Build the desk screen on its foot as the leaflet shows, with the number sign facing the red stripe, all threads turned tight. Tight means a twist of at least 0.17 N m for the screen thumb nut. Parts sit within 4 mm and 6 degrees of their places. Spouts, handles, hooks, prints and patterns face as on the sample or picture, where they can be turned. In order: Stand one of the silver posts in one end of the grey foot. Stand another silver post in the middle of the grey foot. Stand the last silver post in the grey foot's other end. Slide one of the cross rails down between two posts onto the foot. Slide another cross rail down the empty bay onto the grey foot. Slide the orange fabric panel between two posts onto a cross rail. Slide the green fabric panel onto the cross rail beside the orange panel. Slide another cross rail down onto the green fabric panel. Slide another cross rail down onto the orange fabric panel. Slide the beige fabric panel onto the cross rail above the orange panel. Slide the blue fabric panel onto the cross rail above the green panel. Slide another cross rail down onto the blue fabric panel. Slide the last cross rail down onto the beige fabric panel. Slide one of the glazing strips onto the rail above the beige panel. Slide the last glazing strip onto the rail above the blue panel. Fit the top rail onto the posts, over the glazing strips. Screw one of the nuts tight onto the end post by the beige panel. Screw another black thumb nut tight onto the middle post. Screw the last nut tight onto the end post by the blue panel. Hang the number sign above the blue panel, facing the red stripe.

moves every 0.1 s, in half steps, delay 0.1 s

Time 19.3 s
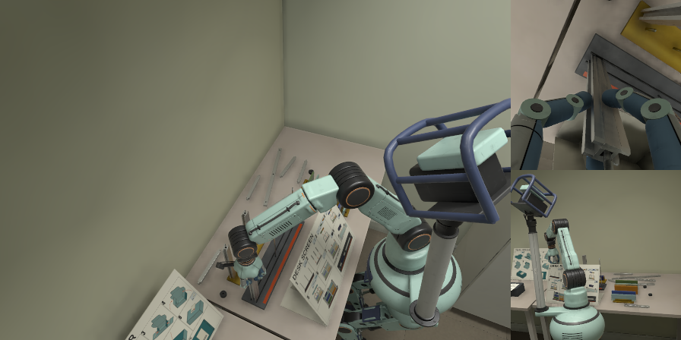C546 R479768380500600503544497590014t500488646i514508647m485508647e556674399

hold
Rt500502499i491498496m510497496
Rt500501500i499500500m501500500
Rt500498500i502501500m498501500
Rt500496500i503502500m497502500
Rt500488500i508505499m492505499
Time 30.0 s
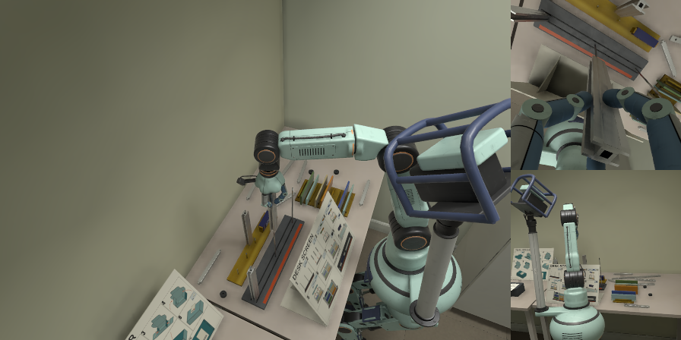C546 R500719423500600502544498590014t500488646i514508646m486508646e586656413

R500580500
R500586500
R500588500
R500590500
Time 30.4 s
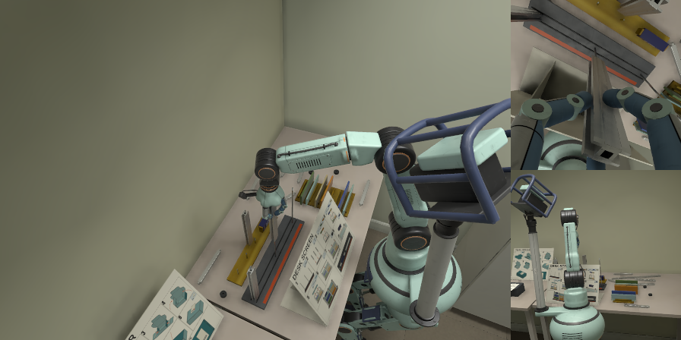C546 R500738423500600502544498590014t500488646i514508646m486508646e583657414

R500590500500500500500
R500590500i483494491m517495492
R500586500
R500570500
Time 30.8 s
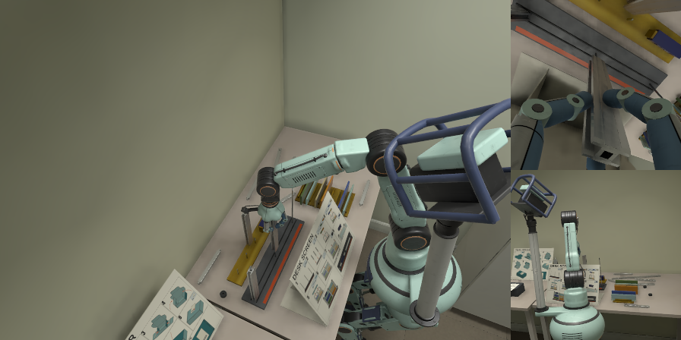C546 R500758423501600502545498589014t500488646i514508646m486508647e577660414

R500552500
R500534500
R500520500
R500510500
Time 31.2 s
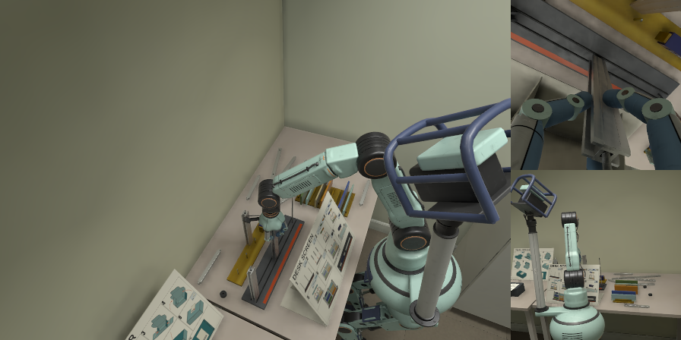C546 R500768423501600502545498589014t500488646i514508646m486508647e574662415

hold
hold
R500500500
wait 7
Rt500504498i488496494m512496494
Rt500501500i497499499m504499499
Rt500499500i501501500m499501500
Rt500496500i503502500m497502500
Rt500493500i504502500m496503500
Rt500485500i510506499m490506499
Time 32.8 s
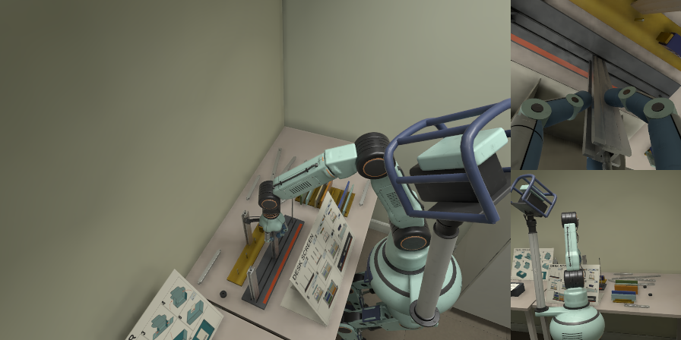C546 R500769423500600502545498589019t500485646i517510647m483510647e573662415

Rt500489500i507504500m492504500
Rt500493500i504502500m496502500
hold
hold
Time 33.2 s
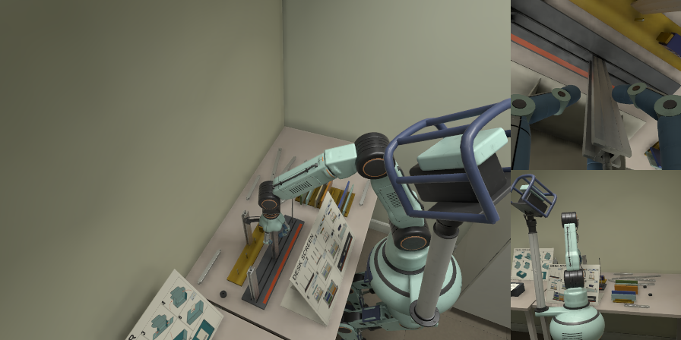C546 R500769423501600502545498589038t500473646i523514647m477514647e573662415

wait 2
R499496502
R499482502
R500464500
R500442500
R498422503
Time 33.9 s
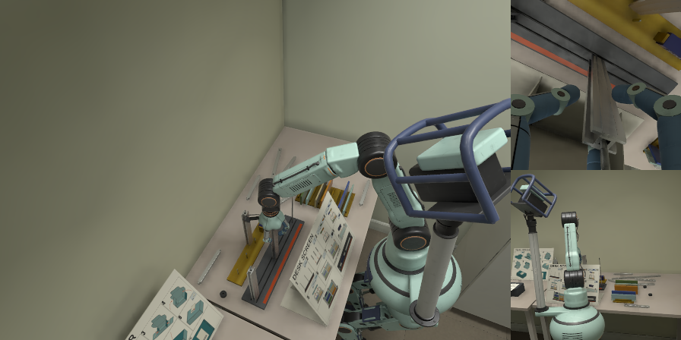C546 R500763423501600502545498590038t500473646i523514647m477514647e577660414

R487412511
R473414520
R452434537498502499500
R435458550497502500500
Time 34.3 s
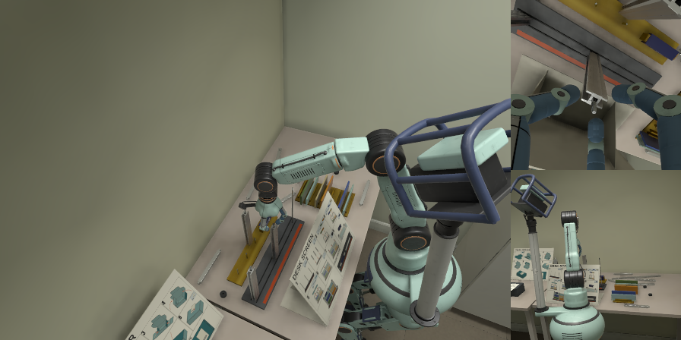C546 R497747425500600502544498590038t500473646i523514647m477514647e579659414

R422482555497500500500
R417502554
R426522546499500502500
R439536538
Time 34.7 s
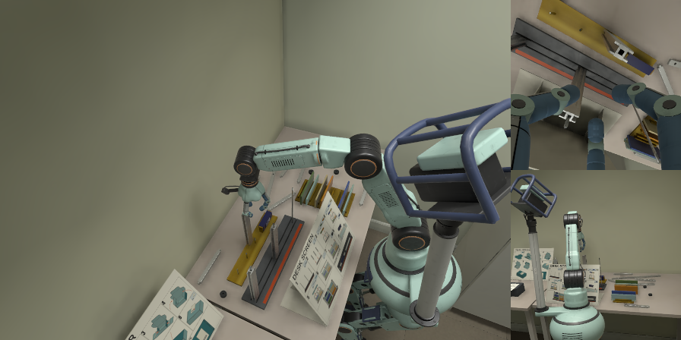C546 R482741436500600500545499589038t500473646i523514647m477514647e565667419

R464540523
R484534508
R494518501
hold
